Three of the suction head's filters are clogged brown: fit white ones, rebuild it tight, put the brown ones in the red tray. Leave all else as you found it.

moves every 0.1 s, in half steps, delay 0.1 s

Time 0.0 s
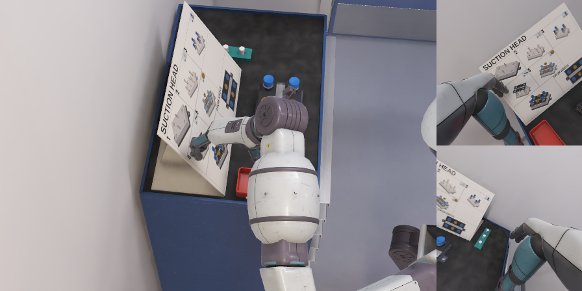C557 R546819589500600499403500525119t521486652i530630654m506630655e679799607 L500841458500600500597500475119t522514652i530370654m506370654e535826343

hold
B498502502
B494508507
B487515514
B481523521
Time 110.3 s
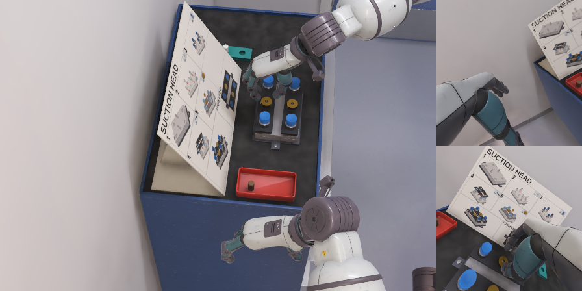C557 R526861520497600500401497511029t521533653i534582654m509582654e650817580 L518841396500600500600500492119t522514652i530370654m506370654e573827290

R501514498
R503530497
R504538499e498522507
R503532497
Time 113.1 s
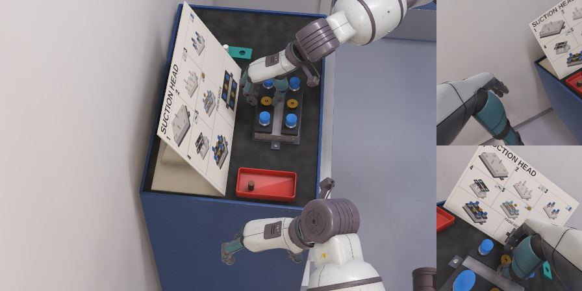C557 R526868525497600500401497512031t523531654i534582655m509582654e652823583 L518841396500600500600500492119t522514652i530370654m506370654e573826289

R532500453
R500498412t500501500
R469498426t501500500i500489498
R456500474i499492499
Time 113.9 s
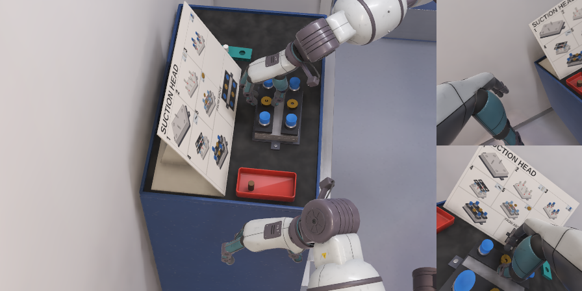C557 R526868525497600500401497512031t523531654i534582655m509582654e652822582 L518841396500600500600500492119t522514652i530370654m506370654e573827289

R532500453e502504501
R502498411t499501500
R470500423t500499500i500490498
R456500472i499492499
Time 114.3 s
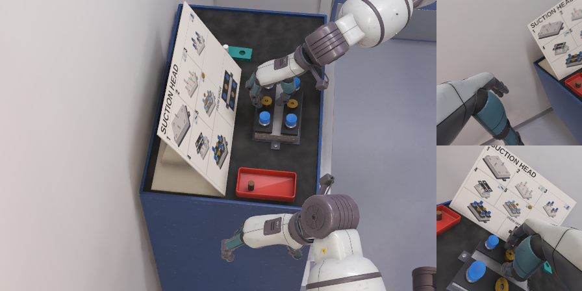C557 R527868514497600500401497512031t521534653i534583655m509587656e648817580 L518841396500600500600500492119t522514652i530370654m506370654e572826290

R470500545i500499500m500495499
R496502589
R508502575t498501500m499500500
R501504537t493509499m500501500
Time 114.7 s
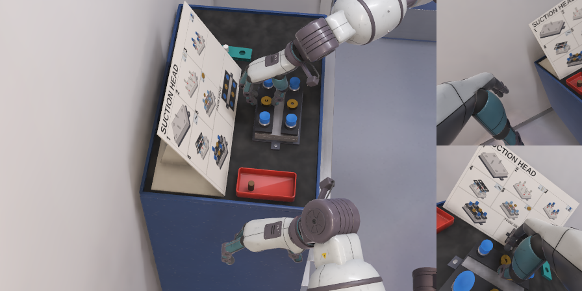C557 R524867525497600500401497512032t522530653i534582655m509582655e650821582 L519841396500600500600500492119t522514652i530370654m506370654e573827289

hold
Rt500501500
hold
R502498501
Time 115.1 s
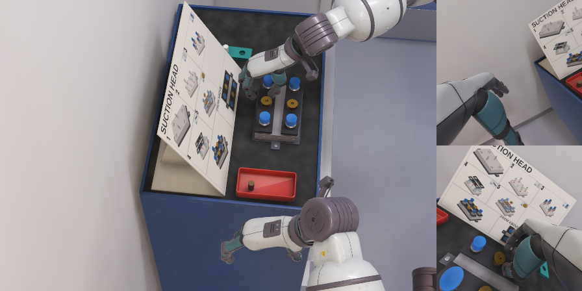C557 R523868525497600500401497511029t521533653i534582655m509583655e650821582 L518841396500600500600500493119t522514652i530370654m506370654e573826289

R503498503
R503498503
hold
hold
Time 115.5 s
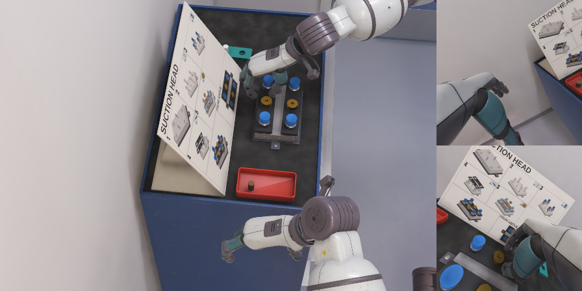C557 R524867526497600500401497512029t521533653i534582655m509583655e651822582 L518841396500600500600500492119t522514652i530370654m506370654e573826290

hold
hold
R527500498
R550498487
R537496449
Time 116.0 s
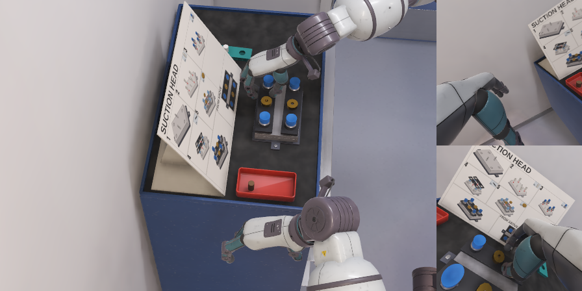C557 R527868526497600500401497512029t521533653i534582655m509583655e654825584 L518841396500600500600500492119t522514652i530370654m506370654e573827289

R504498415e462452478
R469500426i500488498e443442471
R453502470i499489498m501494499e454464479
R469500541i500498499m500492498e494506500
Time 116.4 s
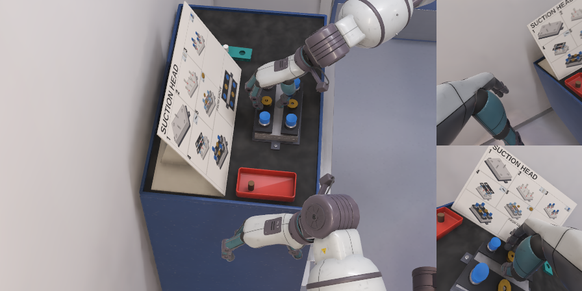C557 R527867515497600501401497512032t521533653i534584655m509589656e649817580 L518841396500600500600500492119t522514652i530370654m506370654e572826290

R499500588i500501500m500498499e534546521
R535502573e552558528
R549504525t494507499e541544519
R532502453m500501501e504500501
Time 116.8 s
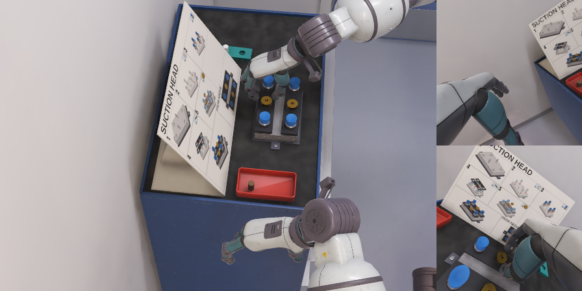C557 R528867526497600500401497512030t522532653i534582654m509582654e654825584 L519841397500600500600500492119t522514652i530370654m506370654e573827290

R500498410t500501500
R468500424i500489499
R454500472i499490499m501495499
R469500543i500498500m500493498
